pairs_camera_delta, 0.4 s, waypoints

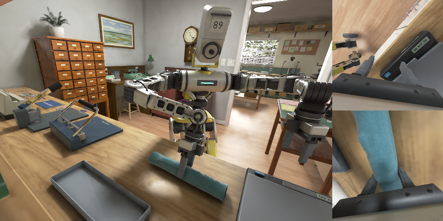R 68 225 556, -24 97 3, 53 10 84, 54. L 441 142 521, -4 94 33, -9 33 -94, 72. Base. Camera 1224, 4 -94 -34

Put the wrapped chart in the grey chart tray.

R: position x=+0 y=+0 z=+0 grip=-6 | base forward=+0 left=+0 turn_left=+0.0
